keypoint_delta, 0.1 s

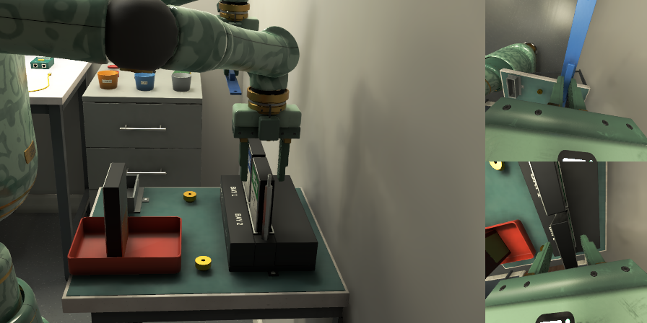R 54 387 866, 0 100 -1, 100 0 10, 55. L -12 296 1245, -1 100 1, 100 1 9, 11. Base. Camera 1356, 2 39 92, 100 -5 0

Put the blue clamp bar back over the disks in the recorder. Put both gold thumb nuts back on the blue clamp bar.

R500465499500499501500499501 L501500490490499499512499502 B500500500
